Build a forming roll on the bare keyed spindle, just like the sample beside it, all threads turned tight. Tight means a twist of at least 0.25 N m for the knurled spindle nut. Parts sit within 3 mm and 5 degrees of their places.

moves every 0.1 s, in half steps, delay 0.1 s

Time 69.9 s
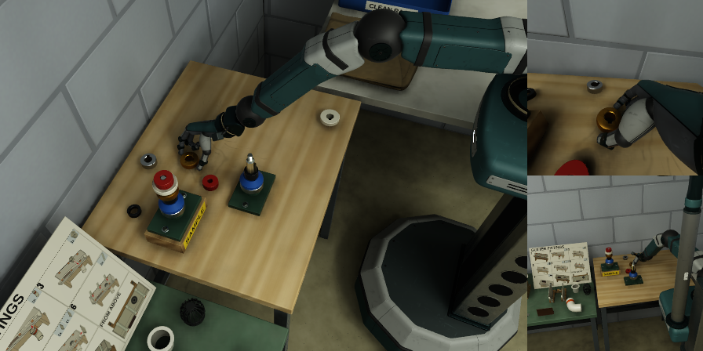C555 R446756440461583460428500570038t515510624i515583625m506544574e552653434

hold
hold
Rt500505500i500495500
hold
Rt500505500i500495500
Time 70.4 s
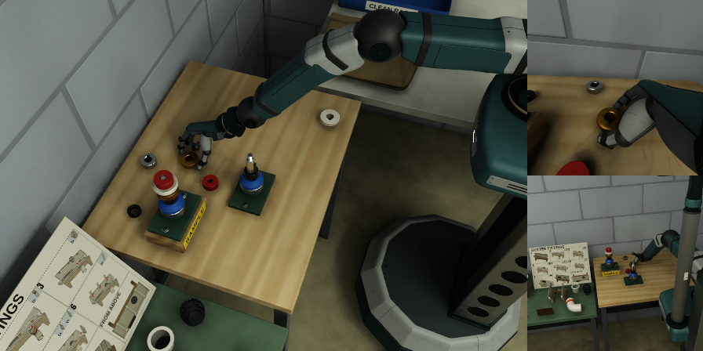C555 R446756440461583460429500570034t515513624i515580625m506544574e552653434

Rt500504500i500495500
Rt500504500i500495500
Rt500499500i500499500
Rt501508499i501492499m500500499
Rt501517497i502483496m500500497
Rt502524495i503476494
Rm500500497
R500492500t502524495i503476494m500500497
R503480500m500500497
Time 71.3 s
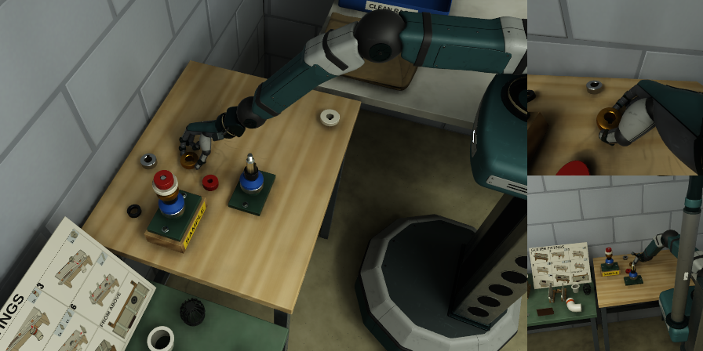C555 R446756440461583460429500570027t515517624i515575625m506544571e552653434

R505460497m500500497
R514436493
R523414488500498500500m500500497
R534404481
R544402474500496500500m500500497
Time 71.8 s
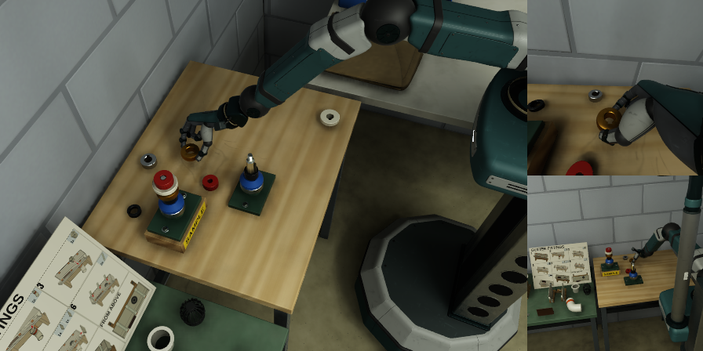C555 R450741438461583460428500569027t515517624i515574625m506544566e555634433

R552404468
R563414461498496499500
R572424456501494498500m500501498
R579440451501492498500
R586456449500492500500
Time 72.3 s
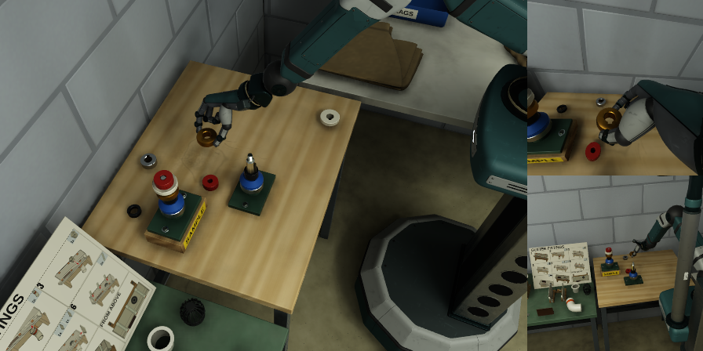C555 R466718429463583459425499566028t515517624i515574625m506544563e568608429

R584474448498492499500
R578492453500492497500
R560504462500494497500
R539508472498496499500
R521506484
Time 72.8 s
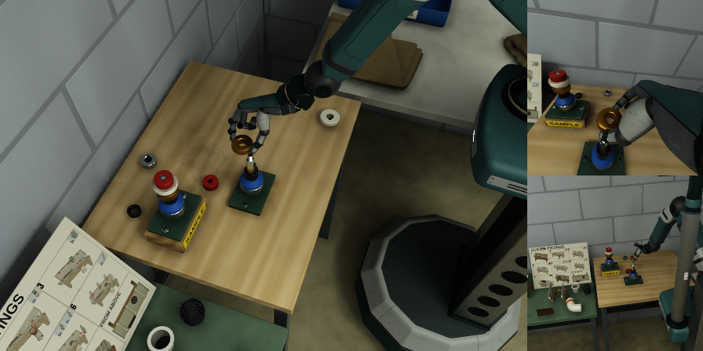C555 R485715418466583456421500562028t515516624i515574625m506545562e576599424

R510502490500498500500
R504500495
hold
hold
hold
R503504500
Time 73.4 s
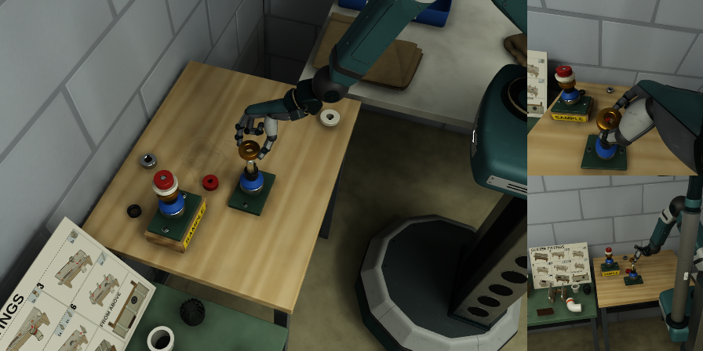C555 R487716417466583456421500561028t515516624i515574625m506545562e576599424

R502512501
R502524501499502502500
R500532500
R500536500
R502538501
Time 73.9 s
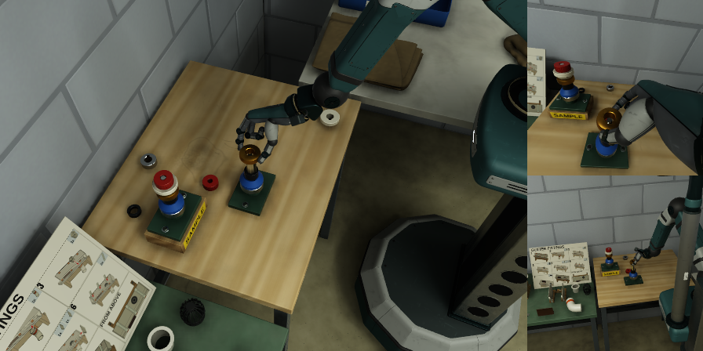C555 R487721417465582455421500562028t515516624i515574625m506545562e572603424

R502542501
R500542500
R500532500
R502518501
hold
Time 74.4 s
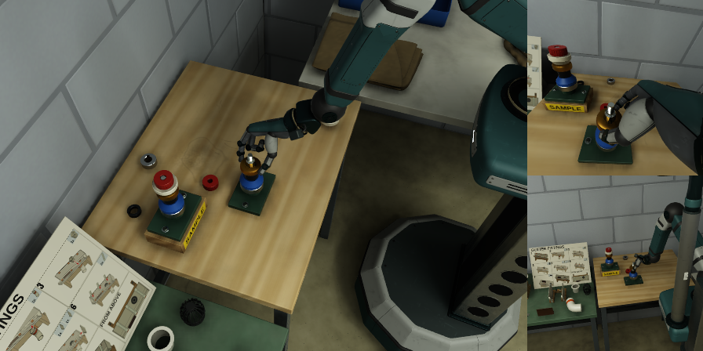C555 R487731417465582455421500562028t515516624i515574625m506545562e566610424

hold
hold
Rt501513498i501488498
Rt499500500i500499500
R500498500t500498500i500502500
R502496501t500496500i500504500
